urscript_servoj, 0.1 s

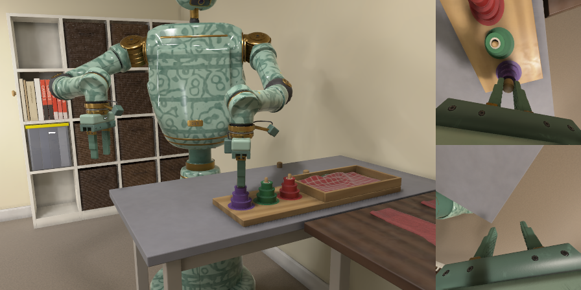R joints 58 47 -61 103 106 -118 13, 458 -258 926, 0 -1 -100, 97 -25 0, 50. L joints 61 14 -51 56 85 -113 -25, 579 166 872, -2 -1 -100, 100 -4 -2, 21. Torso joints 368. Base. Camera 1509 147 1155, -98 -5 -20, -4 100 -2
servoj([1.0177, 0.8263, -1.0652, 1.8032, 1.8435, -2.0555, 0.2237]) # right
rq_move(139) # right
servoj([1.0707, 0.2359, -0.8930, 0.9748, 1.4815, -1.9772, -0.4385]) # left
rq_move(207) # left
set_torso([0.368])
set_base([0.000, 0.000, 0.0000])

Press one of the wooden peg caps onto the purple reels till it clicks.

servoj([1.0167, 0.8266, -1.0650, 1.8038, 1.8424, -2.0547, 0.2233]) # right
servoj([1.0694, 0.2375, -0.8929, 0.9792, 1.4825, -1.9790, -0.4361]) # left
rq_move(253) # left
set_base([0.000, 0.000, -0.0003])
